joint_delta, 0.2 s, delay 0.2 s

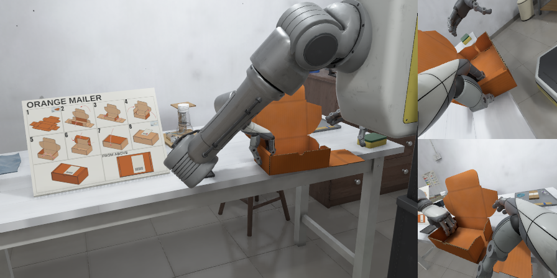R joints 56 75 -102 140 140 42 -16, 431 -147 858, 11 79 -60, 99 -1 17, 104, tips 6 -37 117, 25 138 116, 6 138 117, -12 139 112. L joints 23 36 -35 116 67 -77 -37, 498 115 775, 0 -1 -100, 0 100 -1, 3, tips 18 -44 132, 25 -62 134, 6 -65 133, -11 -67 130. Torso joints 719. Base. Camera -555 670 1263, 89 -31 -32, -34 -94 -3

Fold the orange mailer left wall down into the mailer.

R492519513462335387506500t502517511i500482513m500483513r500483514 L507492503482483508521497t501467481i497520490m500508497r499504498 B500500500
